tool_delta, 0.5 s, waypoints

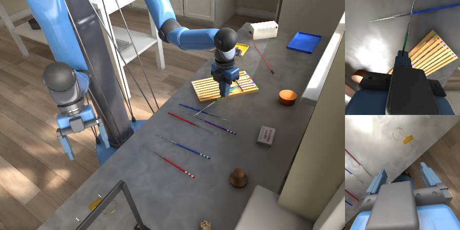R -300 554 465, 11 95 -30, -93 -1 -37, 94. L 142 629 766, 3 100 0, -63 2 78, 4. Camera 683, -7 69 72, 100 10 0

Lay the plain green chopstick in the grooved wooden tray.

R500500500 L419499513500498553496
